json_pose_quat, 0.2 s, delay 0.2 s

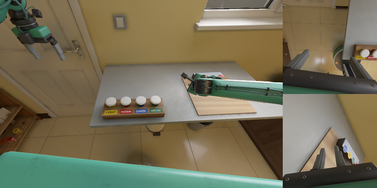R 669 -264 92, 78 -10 -62, 57 -32 76, 24. L 544 465 310, 0 0 -100, 0 -100 0, 110. Base. Camera 132 8 580, 65 6 -76, 9 -100 0
{"right": {"position": [0.669, -0.264, 0.092], "rotation": [0.288, 0.743, 0.508, 0.328], "gripper": 0.024}, "left": {"position": [0.544, 0.465, 0.310], "rotation": [0.001, 1.000, 0.000, -0.001], "gripper": 0.110}, "base": [0.000, 0.000, 0.000]}

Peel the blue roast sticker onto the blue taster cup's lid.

{"right": {"position": [0.697, -0.306, 0.086], "rotation": [0.343, 0.631, 0.576, 0.390], "gripper": 0.023}}
